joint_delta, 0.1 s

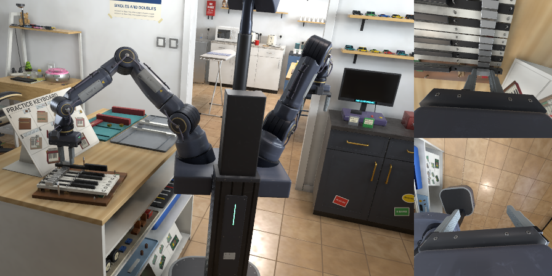R joints 32 -9 2 104 -18 75 -27, 286 -425 1108, 0 0 -100, 0 -100 0, 110. L joints 66 32 -57 87 41 62 40, -41 656 924, 2 -1 -100, 14 99 0, 27. Torso joints 536. Base. Camera -1342 222 1544, 93 -8 -35, -6 -100 8

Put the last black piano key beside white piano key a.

L503506504502505494497473
